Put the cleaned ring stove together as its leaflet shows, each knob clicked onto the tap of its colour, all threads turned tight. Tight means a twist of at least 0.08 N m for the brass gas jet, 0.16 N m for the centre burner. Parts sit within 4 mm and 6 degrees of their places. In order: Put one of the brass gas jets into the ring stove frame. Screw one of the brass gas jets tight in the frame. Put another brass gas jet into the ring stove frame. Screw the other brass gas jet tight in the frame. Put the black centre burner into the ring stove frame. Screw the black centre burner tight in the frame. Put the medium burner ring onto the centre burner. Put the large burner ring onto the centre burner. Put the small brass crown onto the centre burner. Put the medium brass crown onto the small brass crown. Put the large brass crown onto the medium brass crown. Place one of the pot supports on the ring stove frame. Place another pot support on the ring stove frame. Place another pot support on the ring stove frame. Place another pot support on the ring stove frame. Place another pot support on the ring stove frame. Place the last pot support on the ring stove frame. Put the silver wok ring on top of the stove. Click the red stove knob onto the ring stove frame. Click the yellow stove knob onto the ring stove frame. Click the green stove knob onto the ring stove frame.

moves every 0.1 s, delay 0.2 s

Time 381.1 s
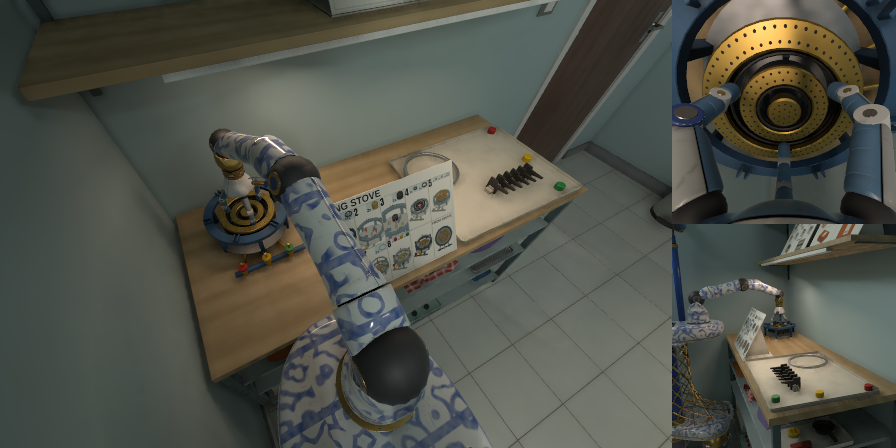C552 R428675404497600498451497413106t500439647i553531649m448530650e483592347

hold
R500500500500500499500
hold
hold
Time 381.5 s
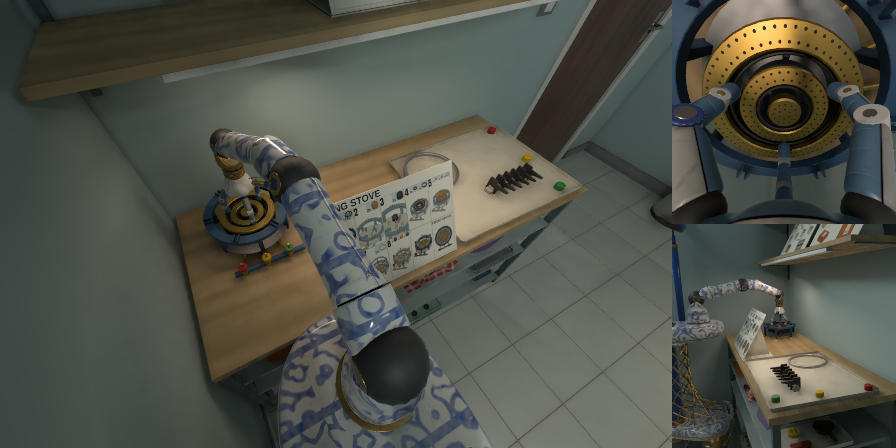C552 R427675404497600497451496413106t500438647i553531649m448530650e482592347

hold
Rt500486498i523513491m476513491
Rt500498500i505503496m490505496
R500501500500501499500t500501500i500500497m495503497
Ri501501498m498501498
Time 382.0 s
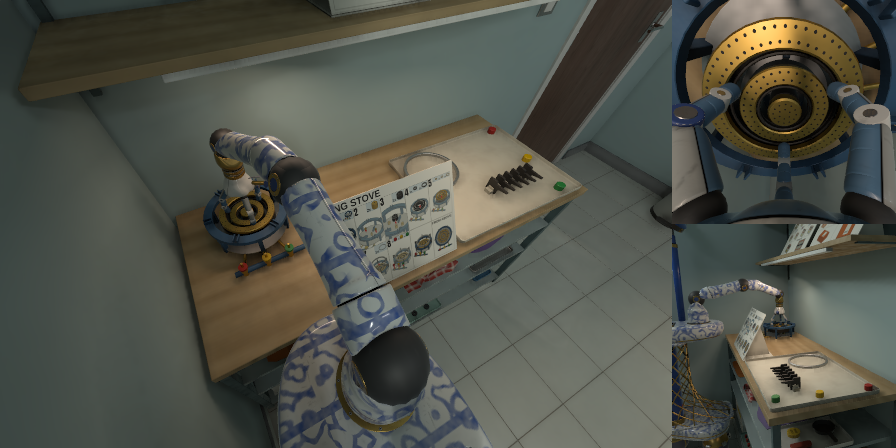C552 R427675404497600498451497413106t500439647i553531648m448530649e482592347

R500501499500501500500t500505500i495497500m505497500
R500501499500501500500t500518499i479488499m521487499
Rt500527498i469481496m531482496
Rt500498500i504502499m496502499
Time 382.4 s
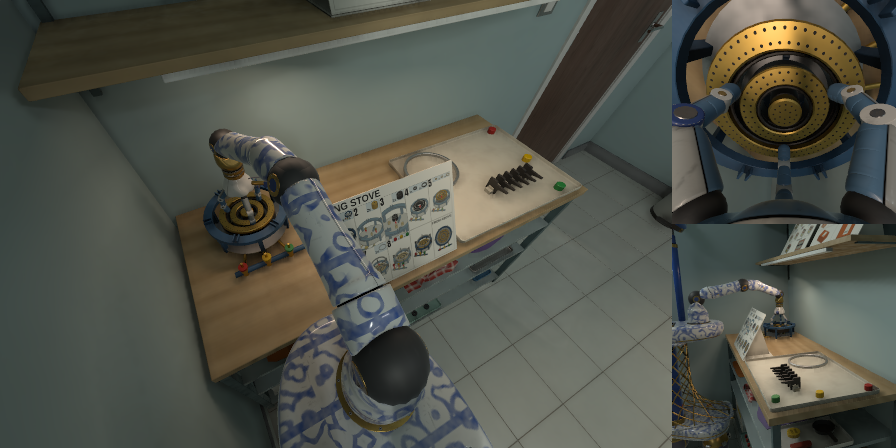C552 R427675404498600498450497413097t500442646i548528647m452528647e482592347

R500500500t500490500i508505499m492506499
Rt500488500i509506499m491506499
Rt500489500i505503500m495504500
R500499500500500500500t500496500m499501500
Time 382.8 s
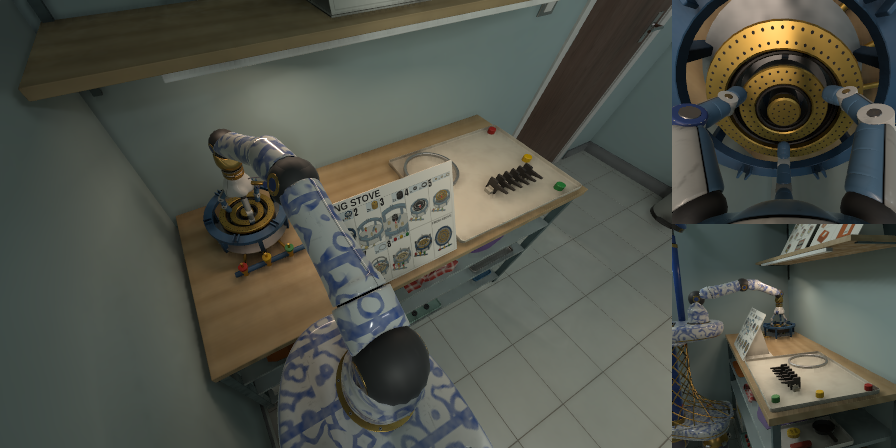C552 R427675404498600498450497414104t500440646i552530646m448530647e482592347

R500496500t500501500
R501494501t500502500i499500500m501499500
R501491501i499500500
R500488500t500502500
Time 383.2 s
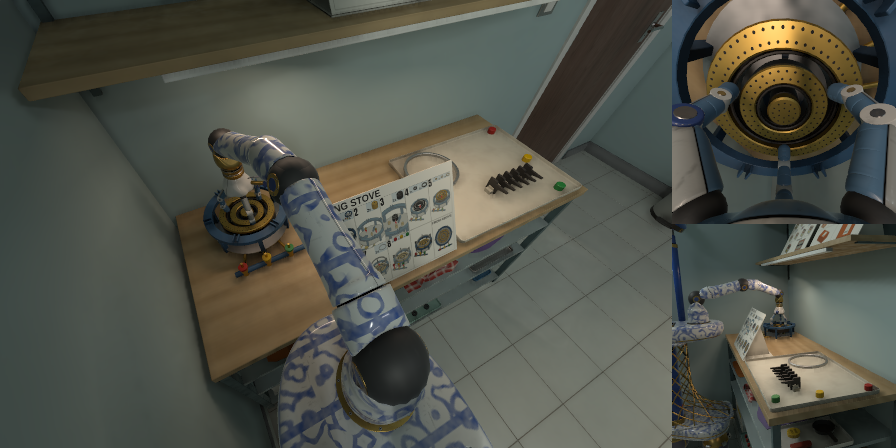C552 R427674404498600498450497414107t500438646i553531647m447531647e482592347

R500486500t500501500
R500487500
R500491500
hold
